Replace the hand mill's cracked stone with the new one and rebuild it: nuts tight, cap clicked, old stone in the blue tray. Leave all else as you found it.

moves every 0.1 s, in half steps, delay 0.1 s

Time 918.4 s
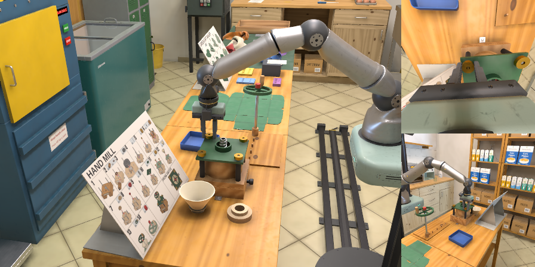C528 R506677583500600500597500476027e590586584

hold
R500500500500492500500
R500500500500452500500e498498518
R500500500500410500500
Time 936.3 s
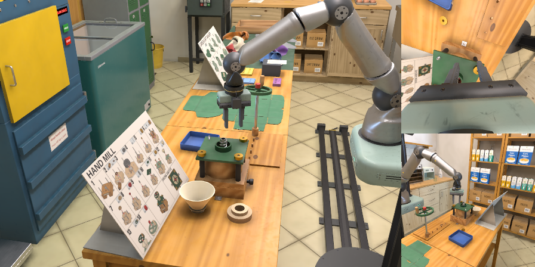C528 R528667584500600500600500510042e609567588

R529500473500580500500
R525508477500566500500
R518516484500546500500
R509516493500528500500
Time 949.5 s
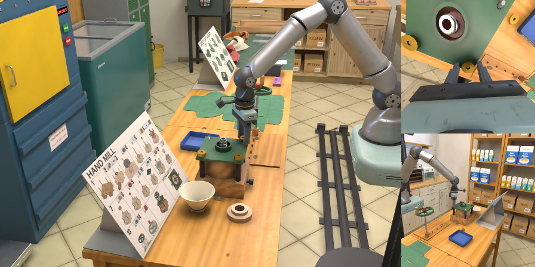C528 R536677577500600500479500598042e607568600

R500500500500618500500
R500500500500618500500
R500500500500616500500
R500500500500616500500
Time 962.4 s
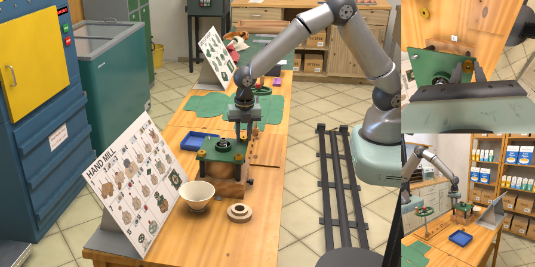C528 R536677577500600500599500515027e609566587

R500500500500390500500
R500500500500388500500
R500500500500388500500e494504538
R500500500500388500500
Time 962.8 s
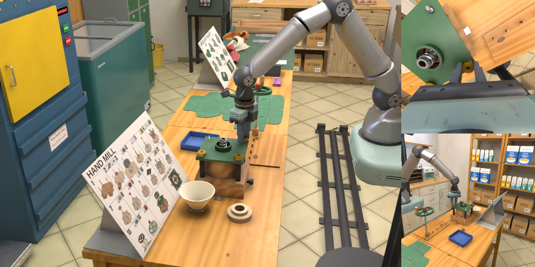C528 R536677577500600500554500584027e609567593

R500500500500388500500
R500500500500388500500
R500500500500388500500
R500500500500388500500
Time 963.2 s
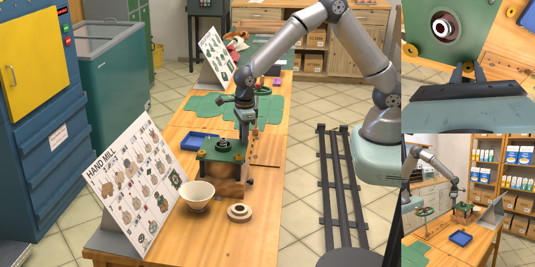C528 R536677577500600500471500596027e607568601

R500500500500390500500
R500500500500390500500
R500500500500388500500
R500500500500388500500e492518541
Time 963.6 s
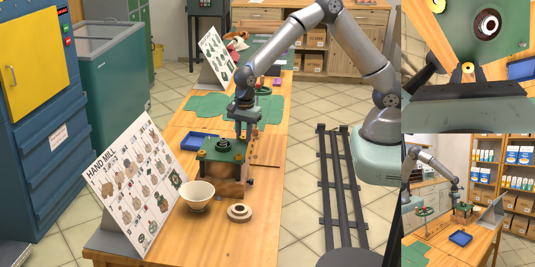C528 R536677577500600500409500541027e606570608

R500500500500388500500
R500500500500388500500
R500500500500388500500
R500500500500390500500
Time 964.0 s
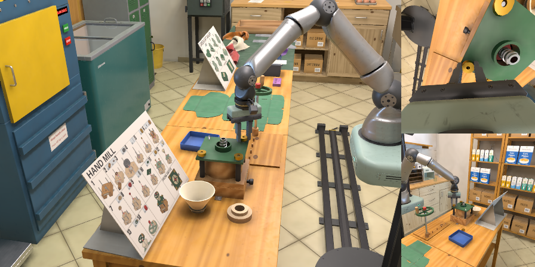C528 R536677577500600500410500457027e604574616

R500500500500390500500
R500500500500396500500
R500500500500436500500
R500500500500478500500
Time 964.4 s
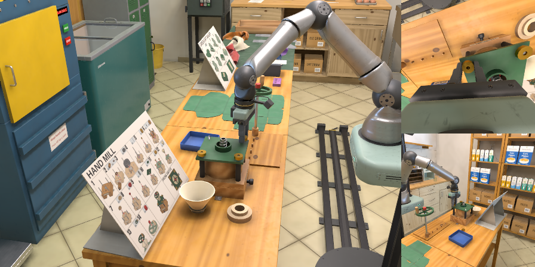C528 R536677577500600500470500405027e602579624

hold
hold
R500500500500500500515
hold
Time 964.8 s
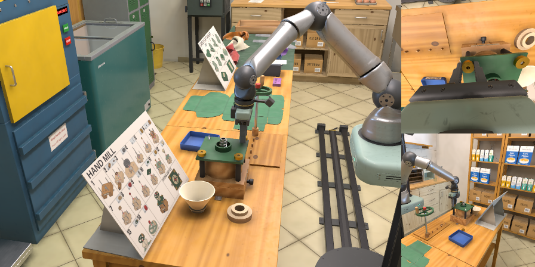C528 R536677577500600500480500402027e602579625

hold
hold
R500500500500508500500
R500500500500550500500e501492488
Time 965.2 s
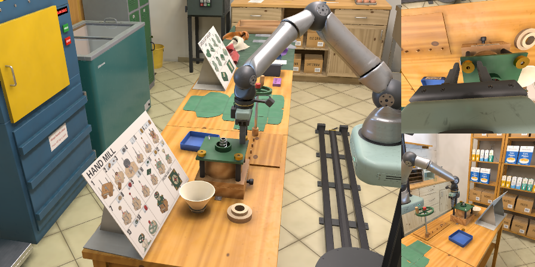C528 R536677577500600500479500402042e602579625

R500500498500594500500
R500500498500614500500
R500500500500618500500
R500500502500616500500
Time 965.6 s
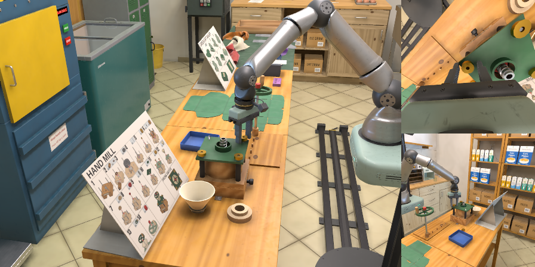C528 R536677576500600500421500439042e603576620

R500500500500616500500
R500500500500618500500
R500500500500618500500
R500500500500616500500
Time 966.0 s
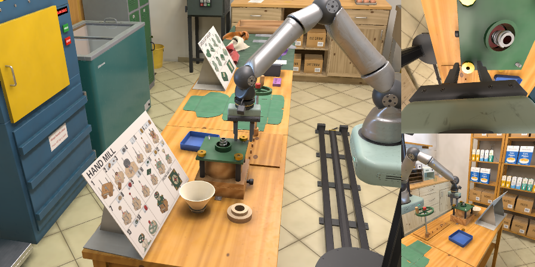C528 R536677577500600500403500524042e606571610

R500498500500616500500e505490470
R500500500500616498500
R500500500500618500500
R500500498500618500500
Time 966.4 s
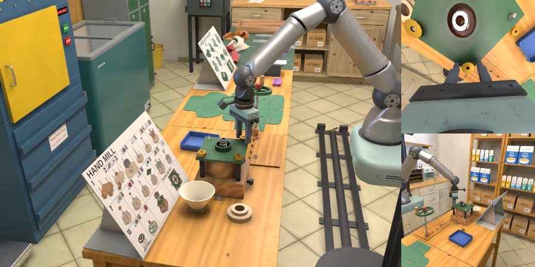C528 R536677577500600500458500591042e607569603

R502500500500608500460
R500500502500566500460
R500498500500522500460
hold
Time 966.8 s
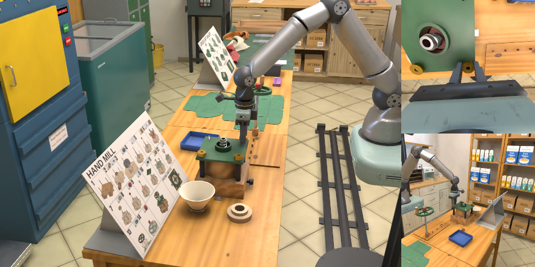C528 R536677577500600500520500598027e608567597

R500498500500492500500
R500498500500452500500
R500498500500410500500
R500498500500392500500
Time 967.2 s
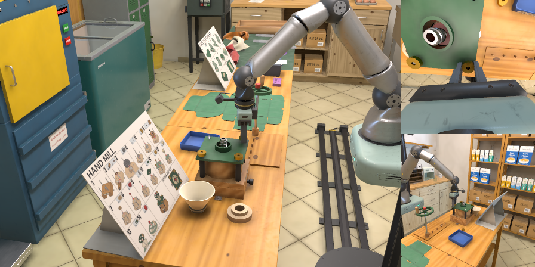C528 R536677577500600500495500600027e608567598

R500498500500388500500
R500498500500388500500
R500498500500388500500e494514542
R500498500500388500500
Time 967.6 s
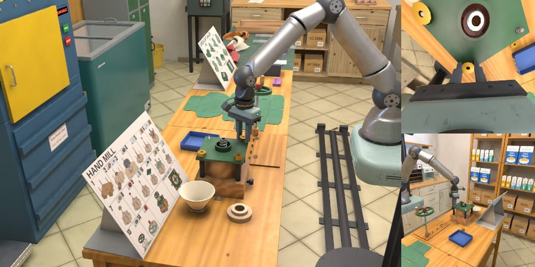C528 R536677577500600500422500562027e607569604

R500498500500390500500
R500500498500390500500
R500502500500388500500
R500502500500388500500
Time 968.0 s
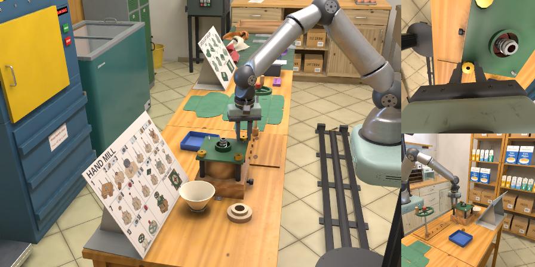C528 R536677576500600500402500482027e605572613

R500500500500388500500
R500500500500390500500
R500498500500398500500
R500494500500436500500e495516528
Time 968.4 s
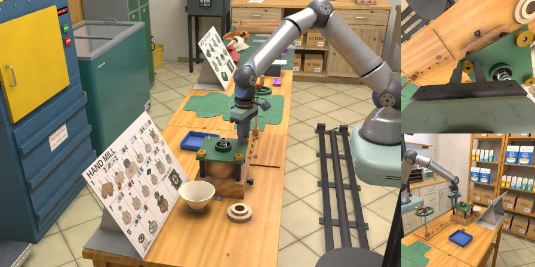C528 R536677577500600500448500414027e603577621

R500488500500478500500
R500486500
R500486500
R500490500
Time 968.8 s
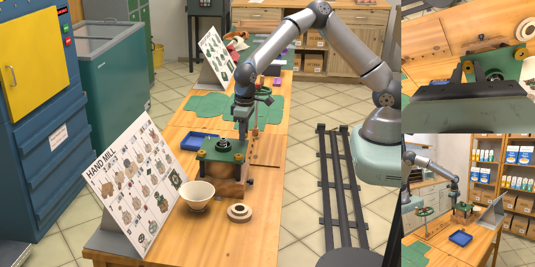C528 R536674577500600500465500406027e603578624

hold
hold
hold
R497492508500514500500
R494484517500532500500
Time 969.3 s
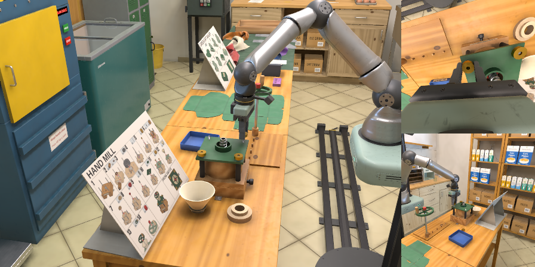C528 R536673577500600500465500406027e604578624

R491488531500554500500
R486500541500574500500
R483508544500582500500
R485512545500582500500
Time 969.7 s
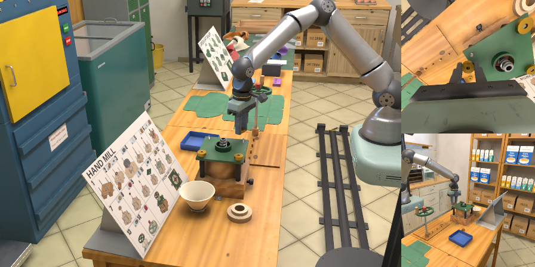C528 R534671583500600500432500427027e606575623

R485514545500582500500
R483516546500584500500
R483520546500584500500
R485524547500584500500
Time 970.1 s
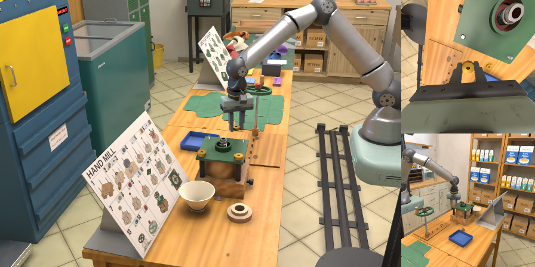C528 R530675593500600500402500482027e606574621

R485524547502584500500
R485526545502584500500
R485530545500584500500e486514500
R483532546500584500500e483518504
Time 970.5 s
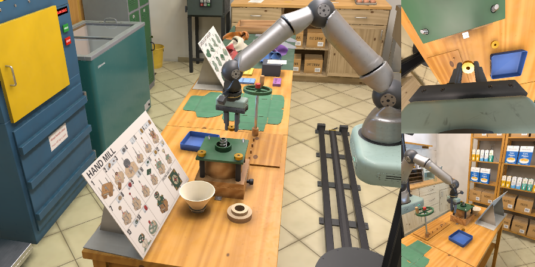C528 R527680603500600500411500546027e603576619

R485536547500584500500
R483540544500584502500
R483548544500584502500
R485556547500582500500
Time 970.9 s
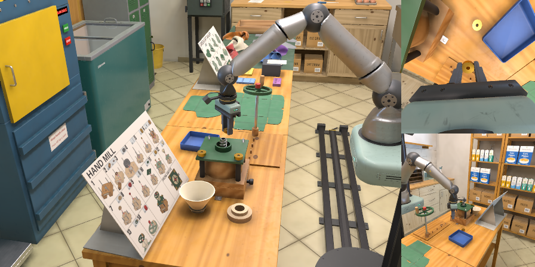C528 R523688613500600500457500590027e599580619

R488570541500576500500
R488580535500564500500
R492576521500540500500
R497562510502518500500
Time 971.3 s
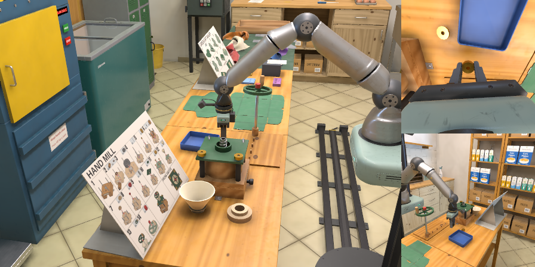C528 R520703622500600500513500599027e591589619

R500542502
R500526500
R500512500
hold
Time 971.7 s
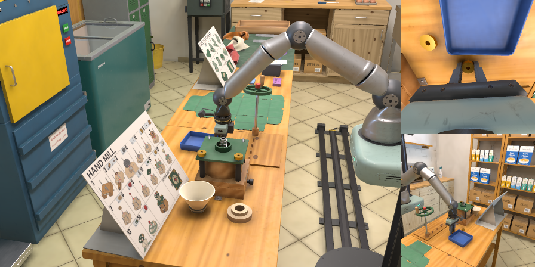C528 R519714624500600500521500598027e587595619

hold
hold
R500500500500500500515
hold
hold
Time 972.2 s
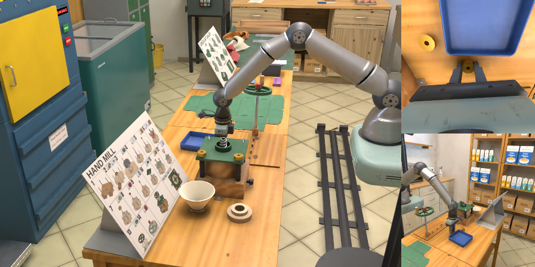C528 R520714624500600500521500598032e587595619

hold
R500488500
R500470500
R500444496500504500500
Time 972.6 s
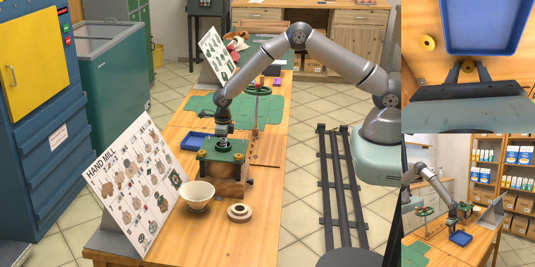C528 R519713624500600500521500598042e587595619

R497420490498510500500
R493408475498518500500
R488406459500532500500
R484414442500546500500
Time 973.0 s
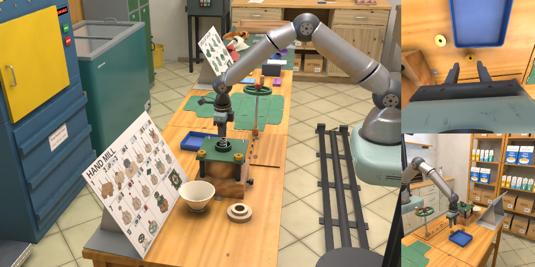C528 R519697621500600500528500596042e593586616

R479424429500556500500
R476434421500564498500
R473442413500570498500
R472450408500574500500e496500443
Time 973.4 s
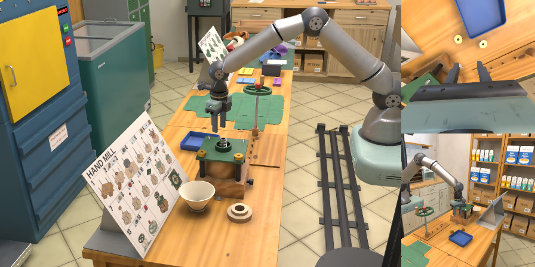C528 R515680606500600500565500576042e595580604

R472458406500576500500
R472462404500578500500
R471468400500580500500
R471474400500580500500
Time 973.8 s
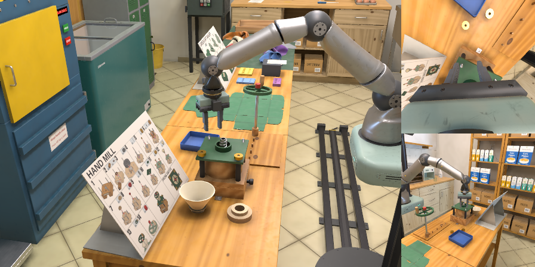C528 R508670585500600500596500528042e594581590

R471480400500582500500
R472488404500578500500
R475500415500570500500
R481514436500552502500
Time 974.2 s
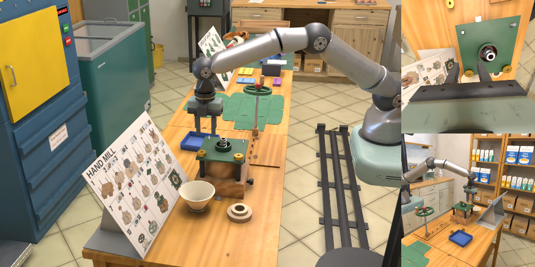C528 R502665563501600500595500468042e590588576

R488524461500532502500
R494520481500516500500
R497512494500506500500
hold
